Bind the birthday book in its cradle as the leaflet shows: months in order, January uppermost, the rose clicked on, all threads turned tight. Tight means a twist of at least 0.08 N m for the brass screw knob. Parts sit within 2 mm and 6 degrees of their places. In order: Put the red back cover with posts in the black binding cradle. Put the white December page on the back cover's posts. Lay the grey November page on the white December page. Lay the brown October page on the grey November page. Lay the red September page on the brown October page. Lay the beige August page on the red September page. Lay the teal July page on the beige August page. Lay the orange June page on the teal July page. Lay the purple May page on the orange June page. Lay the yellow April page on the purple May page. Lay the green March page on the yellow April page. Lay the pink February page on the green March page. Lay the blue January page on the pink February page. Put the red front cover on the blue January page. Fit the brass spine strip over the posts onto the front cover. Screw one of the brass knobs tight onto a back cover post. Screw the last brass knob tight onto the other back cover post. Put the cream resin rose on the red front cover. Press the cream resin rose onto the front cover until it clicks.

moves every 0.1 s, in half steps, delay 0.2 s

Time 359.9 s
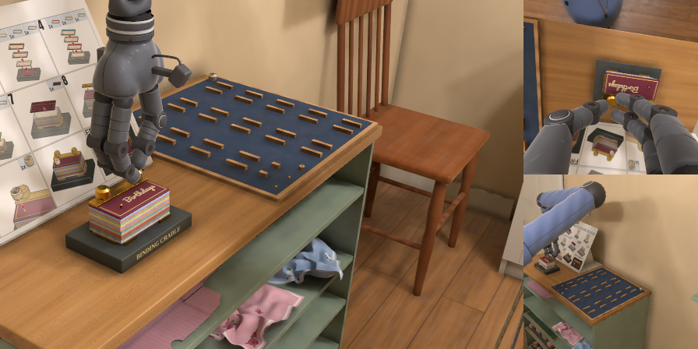C528 R464611469500600500446500416007t500485676i515517678m485511677e523496555

R506502500500588500500i500497499e496526510
R504502498500554500500t500501500i500499500e497508500
R503502497500520500500t500499500i500501500m500501500e500492494
Rt500497500i500502500m500503500
Rt500496500i500504500m500504500
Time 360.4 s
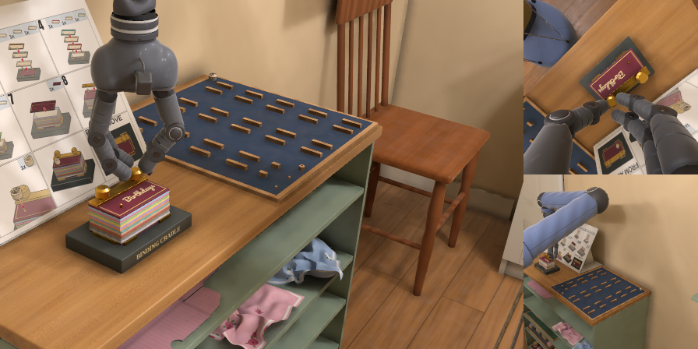C528 R465611470500600500402500478007t500485676i515518678m485512677e523501558

Rt500495500i500505500m500506500
Rt500492500i500506500m500508501
Ri500503500m500507501
R501496496500488500500m500505501
R498498496500452500500t500499500
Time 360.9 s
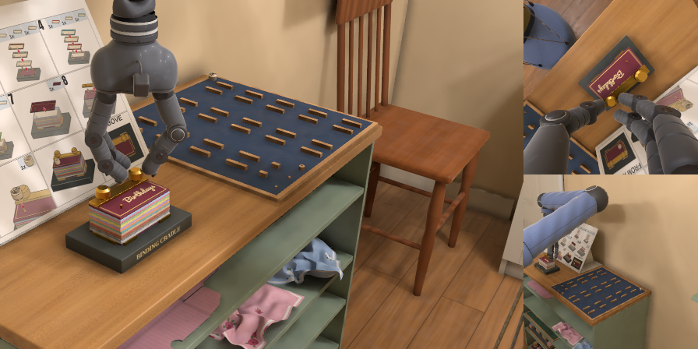C528 R465611470500600500402500480019t500479676i515523678m485518677e523500557

R497498497501418501500m500502500e502478489
R497498494501404501500
R498496493500400500500m500501500e503472484
R497496494500400500500
R495496493500400500500e503472481
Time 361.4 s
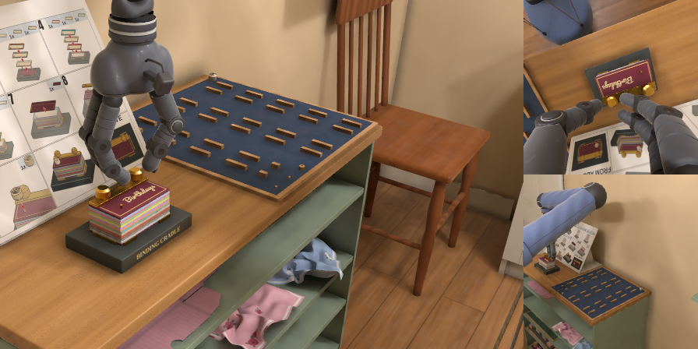C528 R464611469500600500425500434026t500475676i515524678m485523678e524496555

R497498492500400500500e503472479
R500498492500400500500e505470480
R501498490499400501500
R502496491499400501500
R504498493501398501500e506468476
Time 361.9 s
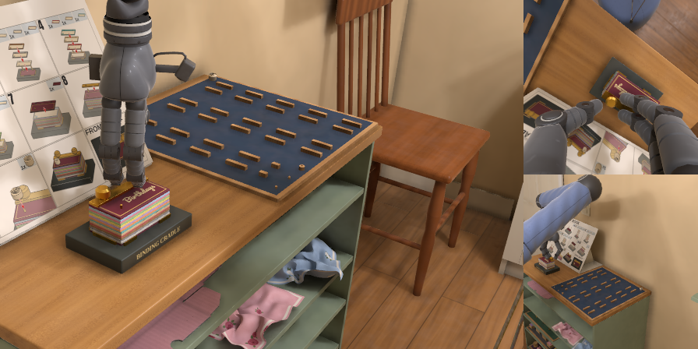C528 R463611468500600500508500400026t500475676i515524678m485523678e525487550

R504496493501398501500e507462471
R505498491500396500500e507466474
R507496493500396500500e510468477
R507498495500396500500e510468474
R507496495500396500500e511466475
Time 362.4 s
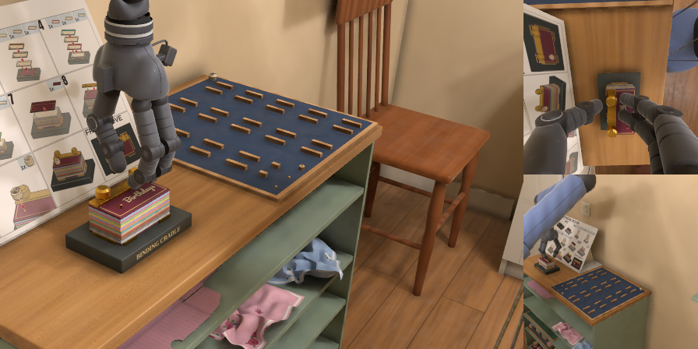C528 R464611467500600500585500448026t500475676i515524678m485523678e527478543

R508496497499396501500e511466475
R508498497499394501500
R507498498500394500500
R507498501500396500500e511468470
R506496503500396500500i500498499
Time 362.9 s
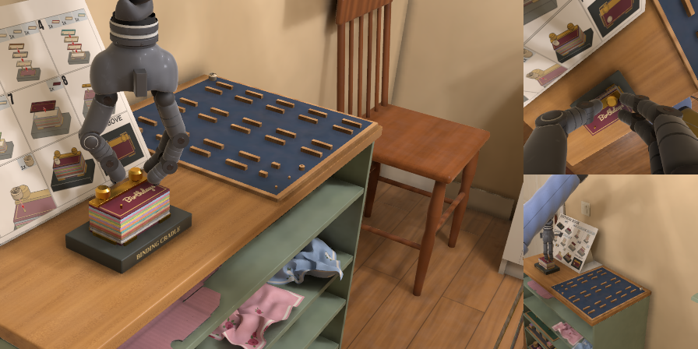C528 R466611466500600500591500542026t500475676i515524678m485523678e530468536

R506496503499394501500t500504500i500494499m500495500
R506498503499396501500e514470467
R503498506500396500500t500504500
R500496503501394501500t500504500i500501500m500495500
R499496501499414501500t500504500m500495500
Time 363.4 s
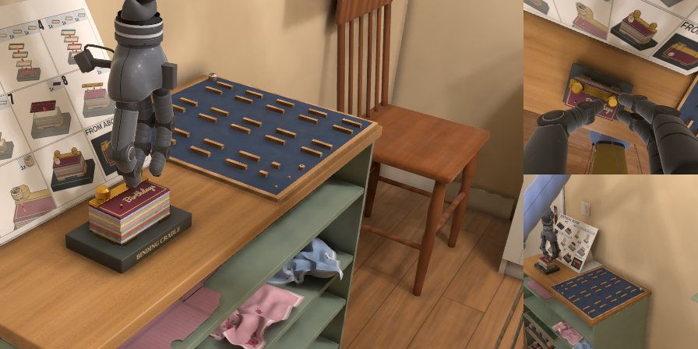C528 R467611467500600500517500599020t500478676i515521678m485520678e534458527

R503498500500458500500t500504500i500501500m500495500e499502499
R501498499500510500500t500504500m500496500
R501498496500560500500t500499500m500499500
R501498493500592500500t500502499i500497499m500498499
R500500492500604500500t500505498i500494498m500496498
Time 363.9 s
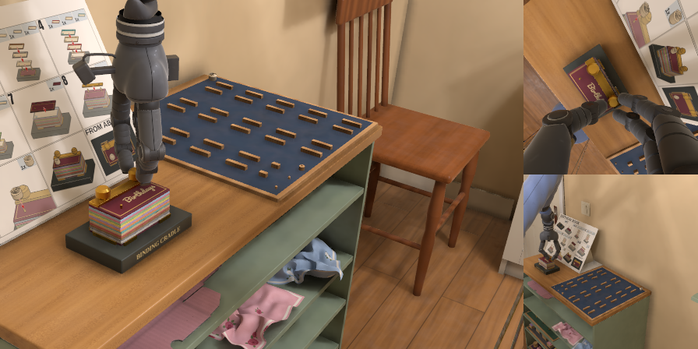C528 R467611468500600500464500593012t500483676i515521678m485514678e536455523

R498500490500604500500t500507497i500493498m500495498e480540534
R497498492500604500500t500506498e482538529
R498498493501606499500e480540528
R497500494501606499500
R496500496500604500500t500501500i500497500m500501501e482542526
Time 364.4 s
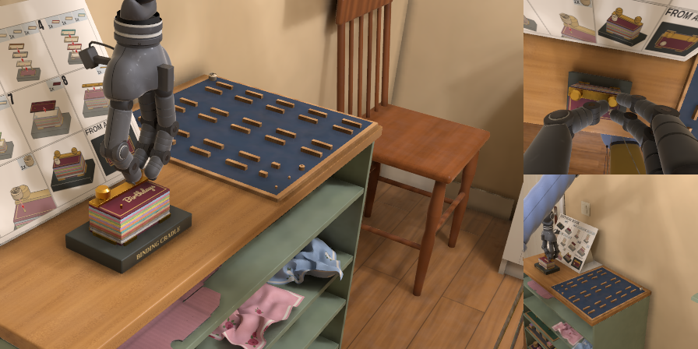C528 R467611467500600500552500585005t500487675i515519677m485509676e532464533

R496500496500604500500i500498500
R496500496500604500500
R496500499501606499500i500497499e483544525
R496500502501606499500
R497502500500604500500e487540521
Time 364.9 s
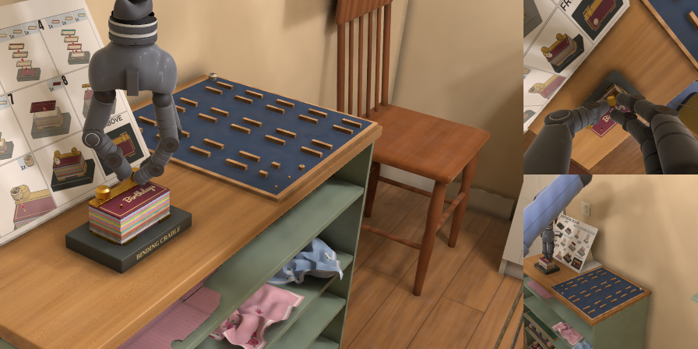C528 R465611466500600500600500504005t500486675i515518677m485510677e528474541

R497502503500602500500m500499500
R499500504500600500500
R499500504501600499500i500498500e488538519
R500502503501600499500
R503502503500600500500e491536519
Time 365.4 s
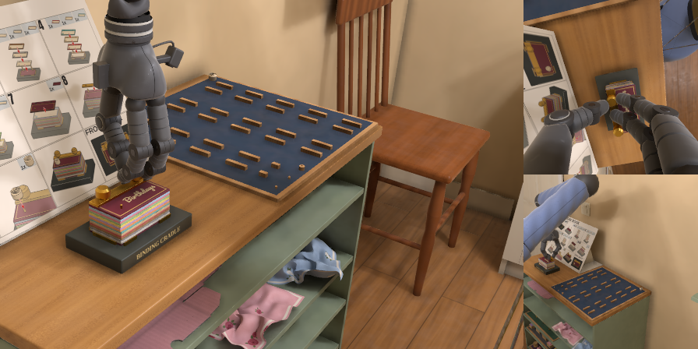C528 R464611467500600500561500421005t500486675i515518677m485509677e526484548

R503502503500600500500t500503499i500497499
R504500504500598500500e492536517
R506502503500598500500
R506502503500600500500e494534516
R507502501500602500500
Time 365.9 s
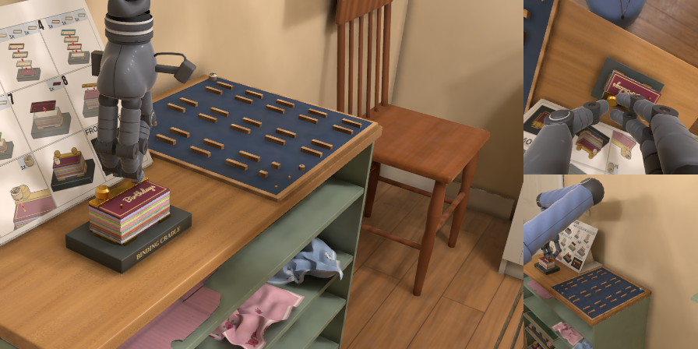C528 R464611469500600500473500404005t500486675i515518678m485509677e524492553

R507500498500600500500e494534513
R507502498500598500500
R506502497501574499500t500501500i500498500e496518504
R503502497501536499500t500501500i500501500e500496497
R501500496500510500500t500499500i500502500m500502500
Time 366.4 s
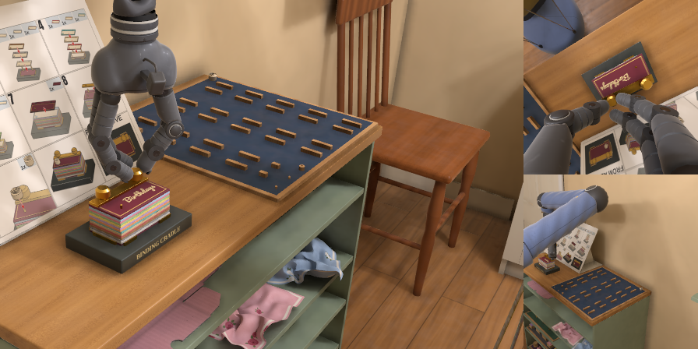C528 R465611470499600500407500464005t500486675i515518677m485509677e523501558

Rt500497500i500503500m500503500e501494499
Rt500496500i500504500m500505500
Rt500492500i500507500m500512500
R503500497t500491501i500505500m500511501
Ri500501500m500509501
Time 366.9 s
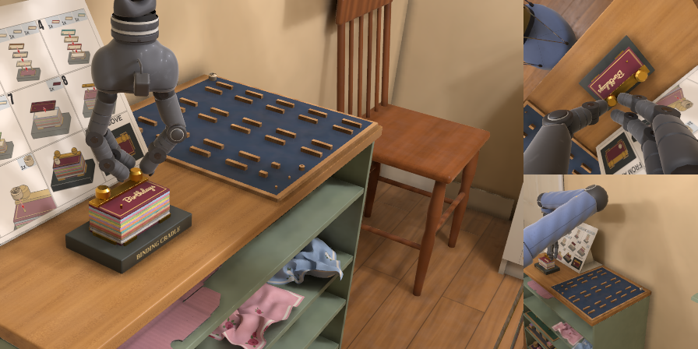C528 R465611470500600500402500480010t500483675i515521678m485511677e523499557

Rt500497501
R501498499
hold
hold
R500498497500460500500
R496498496500420500500e501480487
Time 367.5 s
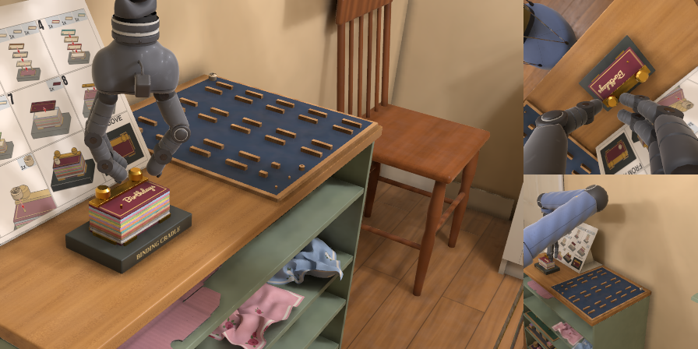C528 R465612470500600500402500480026t500475677i515524678m485523678e523499557

R494496495500402500500
R495496493501400501500
R497498494501400501500e503472481
R498498493500400500500
R498496490500400500500e505470480
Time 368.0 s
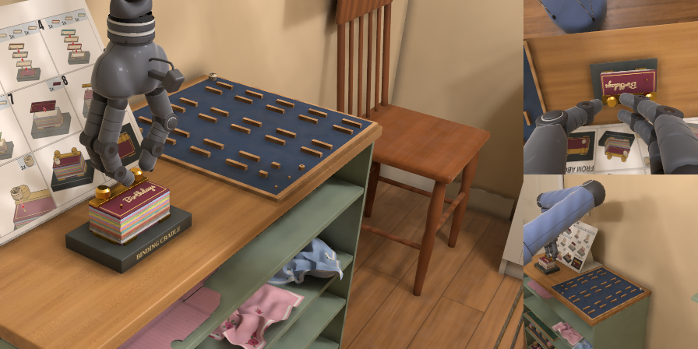C528 R464612469500600500442500418026t500475677i515524678m485523678e524494554

R500498492500400500500e505470480
R500498492500400500500
R502496491500400500500e505472480
R502498491499400501500e507468477
R504496490499398501500
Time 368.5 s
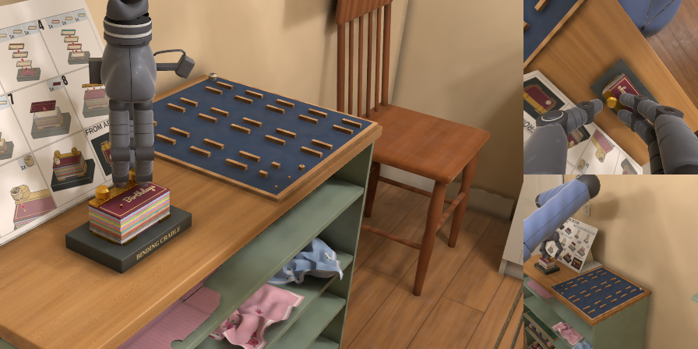C528 R464612468501600500531500405026t500475677i515524678m485523678e525485548

R505496491500396500500
R505496494501396501500e507468474
R505498494500396503500e510464474
R507498495500396500500e511464473
R508498497500396500500e511468473
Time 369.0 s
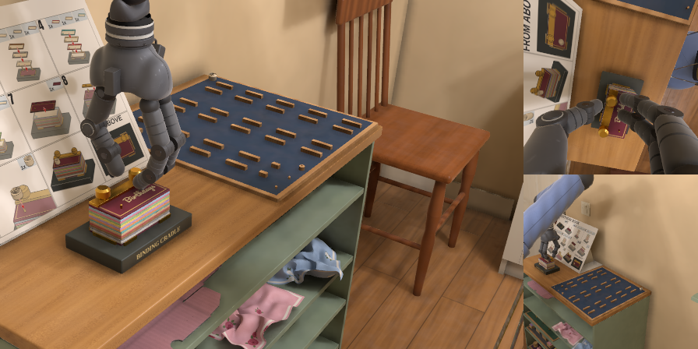C528 R464612466500600500596500471026t500475677i515524678m485523678e527476541

R508498497500394500500e513468474
R507496498500394500500e513468474
R507496501500396500500
R507498501500396500500e513468471
R506498503499396501500t500505500i500496500m500496500
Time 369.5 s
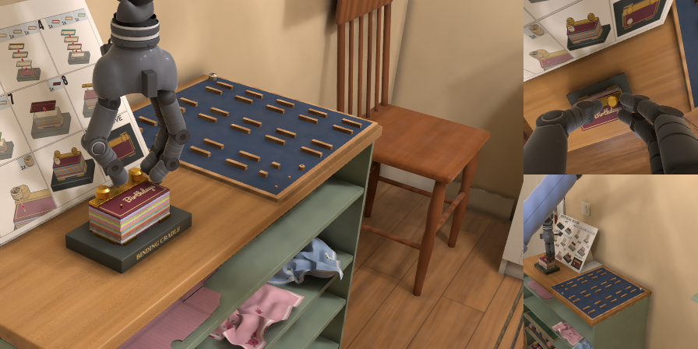C528 R466612466500600501577500563026t500475677i515524678m485523678e531465533

R504496501499394501500e515468465
R504496504500396500500t500505500m500496500
R502498504500396500500t500505500i500496500m500496500
R500498503500408500500t500505500i500501500m500496500
R501498501500448500500t500505500i500501500m500496500
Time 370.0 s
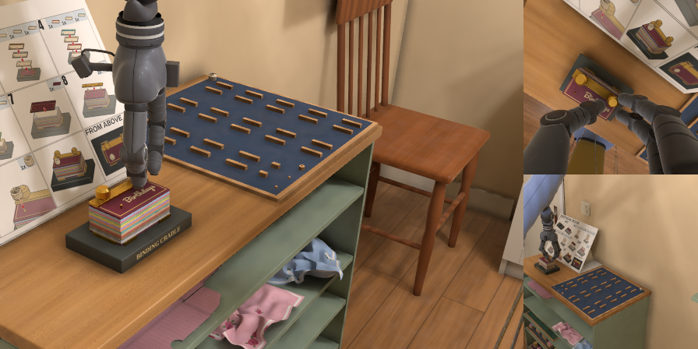C528 R467612468500600500491500600017t500480677i515521678m485519678e535456524

R501496499500496500500m500496500e494510513
R501498496500550500500t500502499i500497500m500499500
R500500494500588500500t500504498i500495499m500498499
R500500492500604500500t500507497i500493498m500497498
R500498492500606500500e482536535
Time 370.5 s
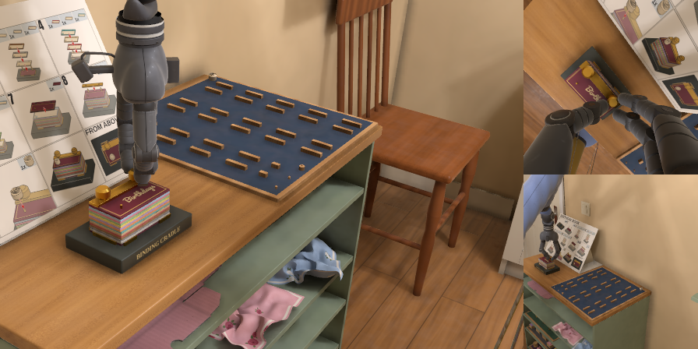C528 R467612468500600500483500599010t500485676i515521678m485514678e536455523

R498498493500606500500i500494498m500497499
R495498493501606499500
R497500494501606499500e480542528
R497498494500604500500
R496498496500604500500
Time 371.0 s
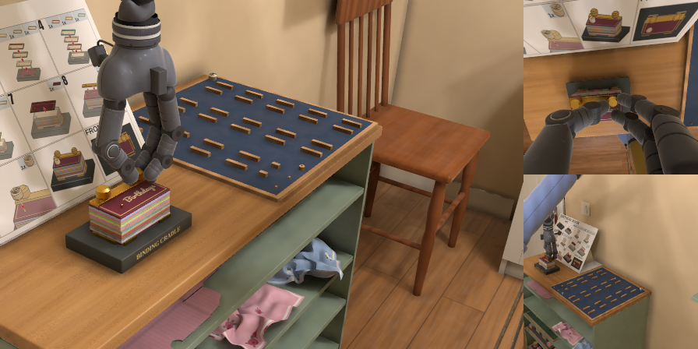C528 R466612466500600500572500569006t500486676i515520678m485511676e532465534

R497500497501606499500e481542524
R496500499501606499500
R497500500500604500500e484540523
R499500501500604500500
R499500501501604499500
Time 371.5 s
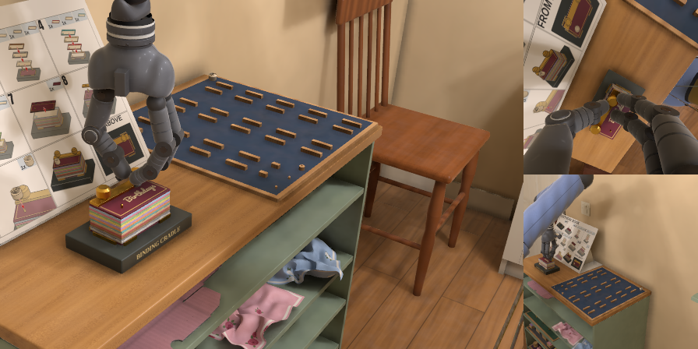C528 R464612466500600500598500479006t500486676i515519678m485510676e528475541

R499500501501604499500e487542521
R499500501500602500500
R501500501500602500500e493536520
R503500503500600500500
R503500503501600499500t500507497
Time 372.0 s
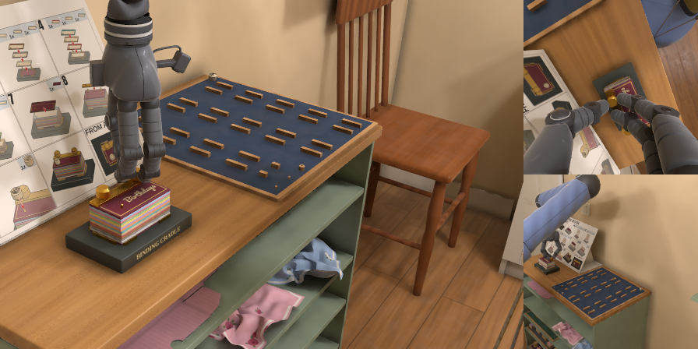C528 R463612468500600500538500408006t500486676i515519678m485510676e525485548

R504500501499600499500e491536519
R506500500500600500500
R506500500500598500500
R506500500500600500500e494536516
R508500500500600500500
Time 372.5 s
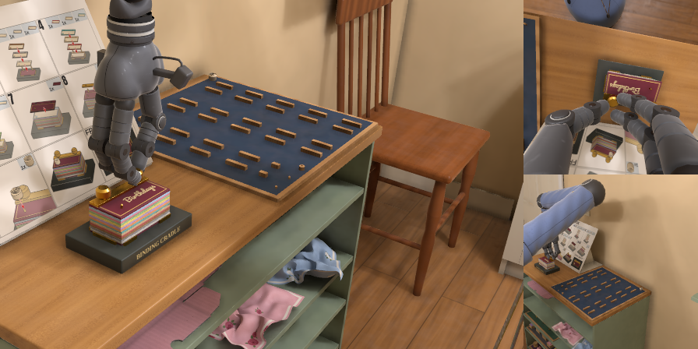C528 R464612470500600500449500414006t500486676i515519678m485510676e524493554

R507498498500596500500e495530512
R506500497500578500500t500503499i500496499e496520507
R503500497500542500500t500501500i500499500e498500496
R501500496500512500500t500499500i500501500m500501500
R500498497500502500500t500497500i500503500m500503500
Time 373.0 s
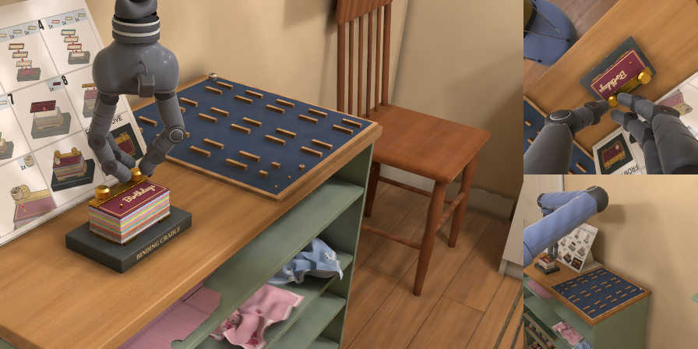C528 R465612470500600500403500478006t500486676i515520678m485510676e523500558

Rt500496500i500504500m500505500
Rt500492500i500507500m500509501
Rt500491500i500504500m500509501
R503498497t500494500i500501500m500507501
R503498497500482500500i500498500m500505501e500492494
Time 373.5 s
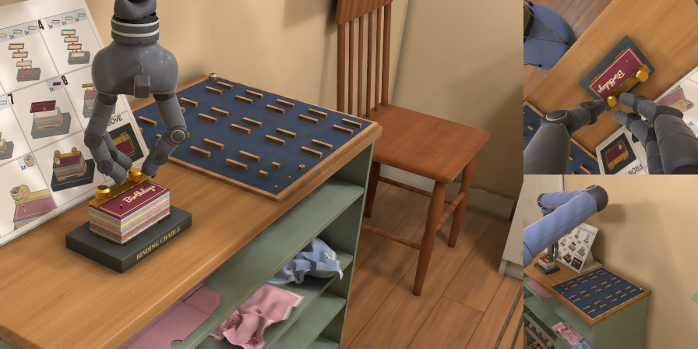C528 R465612470500600500402500480019t500479676i515525678m485517676e523499557

R498498496500444500500
R494496495500416500500m500502501
R494498495500404500500e502474483
R496496496501402501500e505468480
R497496494501402501500
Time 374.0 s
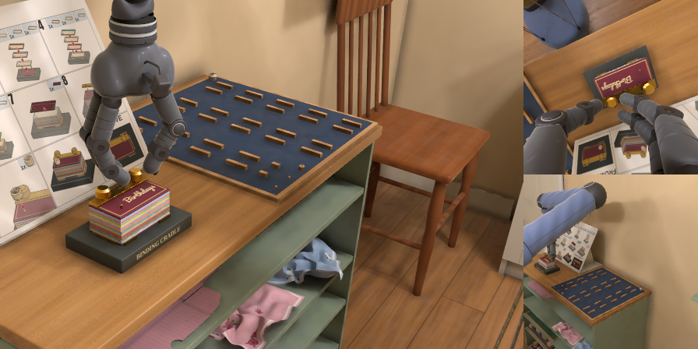C528 R465612470500600500420500440026t500475676i515524678m485523678e524496556

R497498492500402500500e503474481
R500498492500402500500e503470479
R501498490500400500500
R501496490499398501500e505472480
R502498491500398500500e507468477
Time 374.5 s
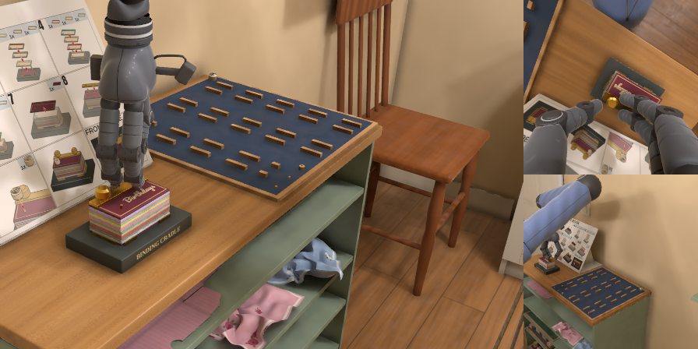C528 R464612468500600500499500400026t500475676i515524678m485524678e525487550

R502496491500398500500e507468474
R504498493500398500500e506470476
R505496494499398501500e507468477
R507498493499398501500e509468475
R507498493499398501500e510468471
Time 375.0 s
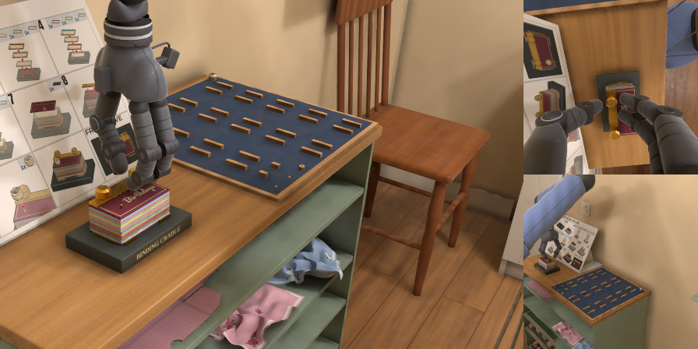C528 R464612467501600500581500442026t500475676i515524678m485524678e527478543

R507496495501398501500
R508496497501398501500
R508496497500398500500
R507498501500398500500e513470474
R506498503499398501500
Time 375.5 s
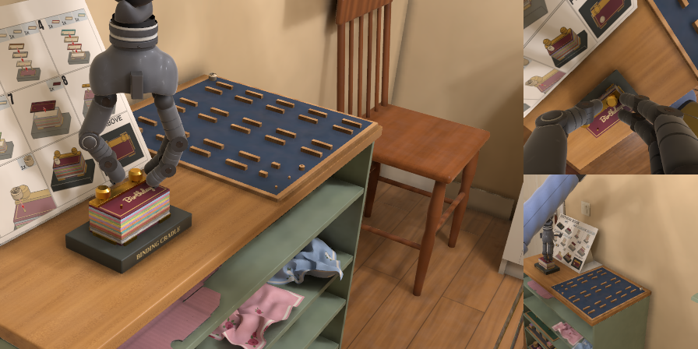C528 R466612466500600501595500532026t500475676i515524678m485524678e530468535

R506498500500398500500e513468468
R506496500500404500500
R504496498500440500500
R503498500
hold
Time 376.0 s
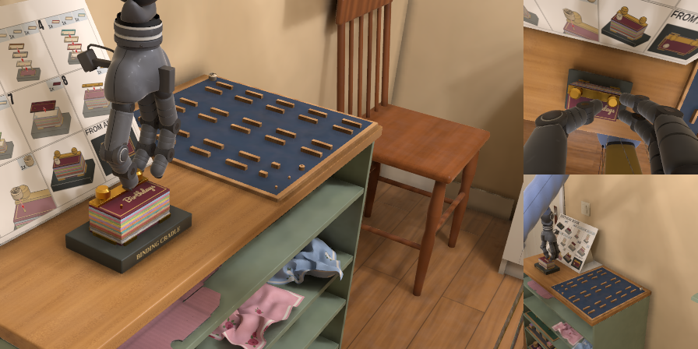C528 R467612467500600500534500594026t500475676i515524678m485524678e534459527

hold
R501498496500500500500
hold
hold
hold
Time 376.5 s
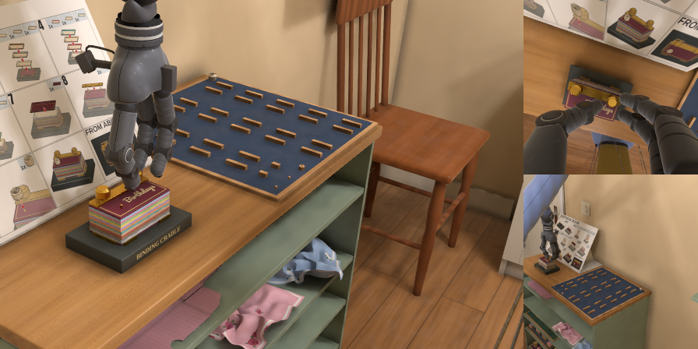C528 R467612467500600500530500595026t500475676i515524678m485524678e534458526

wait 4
R500498497
hold
hold
hold
R501496499t500504500i500496500m500495500
R500496500500502500500e494514516
R500498500t500504500i500496500m500495500e490522523
R501500501500502500500t500504500i500496500m500495500e490522520
Rt500504500i500496500m500495500e492514512
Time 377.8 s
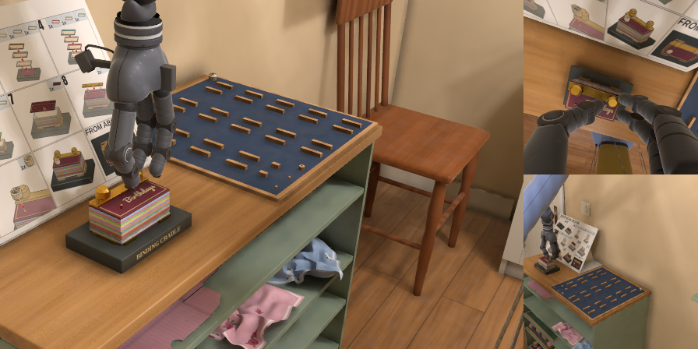C528 R467612467500600500531500595021t500478676i515521678m485520678e534459528

R501496496501508501500t500504500i500496500m500495500
R500498494500540500500t500504500i500500501m500496500
R498498493500574500500t500499500i500499500m500499500
R497500494500590500500t500502499i500496498m500498499
R496500496501594499500t500505498i500493497m500496498e484536523
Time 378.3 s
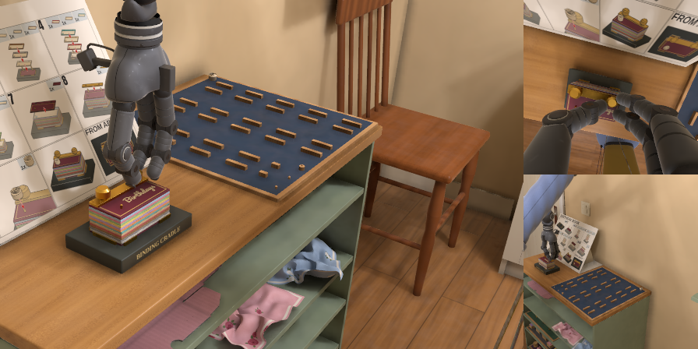C528 R467612467500600500543500590011t500483676i515519679m485514678e532462532

R496498496501598499500t500509496i500492497m500494497
R496498496500598500500
R496500496500596500500t500508497i500492498e484538523
R496500499500598500500
R496500499501598499500
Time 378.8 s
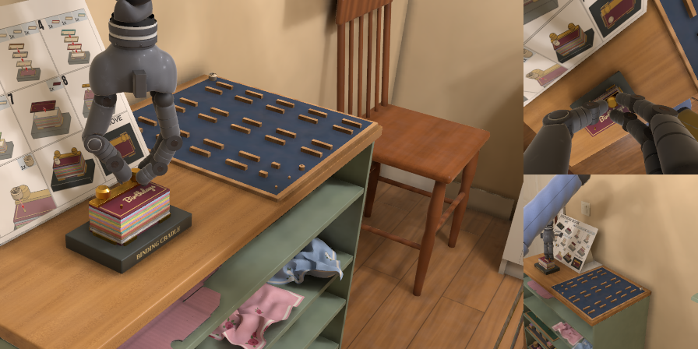C528 R465612466500600500597500525006t500485675i515518678m485508675e529472540

R497502500501598499500i500491497e485540519
R496502502500598500500
R499502501500596500500
R497502503500598500500e490538520
R499502501501596499500
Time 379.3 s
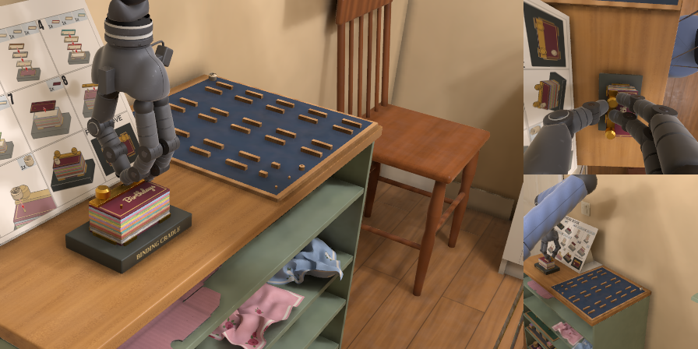C528 R464612467500600500579500439005t500485675i515518678m485507675e526481546

R499500501500596500500
R500502503500590500500e492534517
R500502503500558500500e497510503
R501500499500524500500t500504499i500493498
R500498497t500501500i500498499e501492496
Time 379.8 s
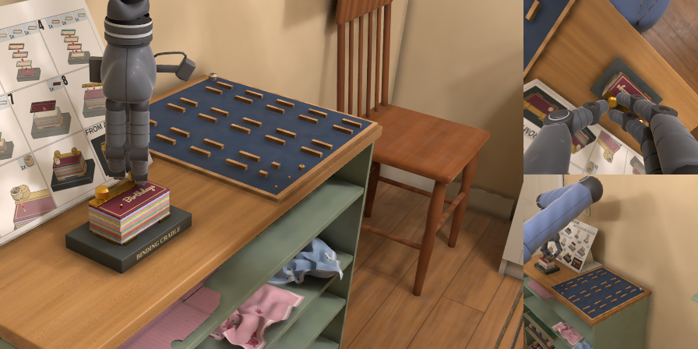C528 R463612469500600500503500400004t500486675i515518678m485507675e524490552

R500496497t500499500i500501500m500501500e501492496
Rt500498500i500502500m500502500e498498496
Rt500496500i500503500m500504500
Rt500495500i500504500m500505500
Rt500492501i500506500m500511502
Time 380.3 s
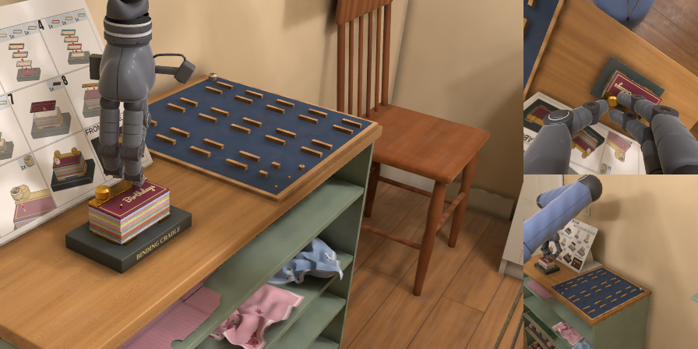C528 R463612469500600500492500400007t500484675i515520679m485508675e525488551

Ri500503500m500511503
R501498496501474501500m500510503
R501498493501434501500t500498500i500499499m500506501
R502498491500410500500e503474479
R504498493500402500500t500499500m500502500e506470476
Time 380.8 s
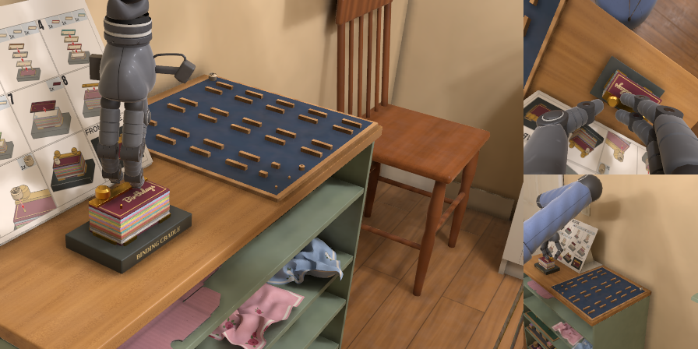C528 R463612469500600500499500400024t500476676i515525679m485520678e525488550

R505496491500402500500e506470476
R505498491500404500500e506472476
R503496494500428500500
R501498496500468500500
hold
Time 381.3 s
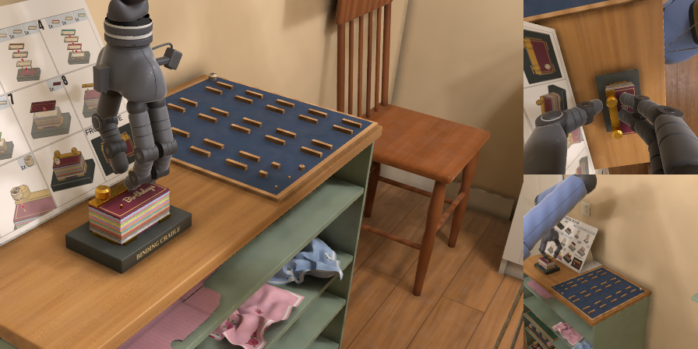C528 R464612467500600500577500436026t500475676i515524678m485524678e527479544

hold
R501498499
hold
hold
hold
Rt500504500i500496500m500496500
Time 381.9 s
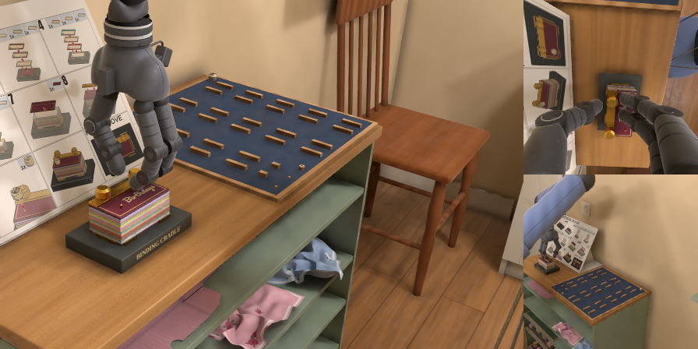C528 R464612467500600500585500447026t500475676i515524678m485524678e527478543

hold
Ri500496500m500495500
R503498497500502500500t500504500i500496500m500495500
Rt500504500i500496500m500496500
R500498497501506501500i500496500m500495500
R499498499501520501500t500504500i500501500m500495500
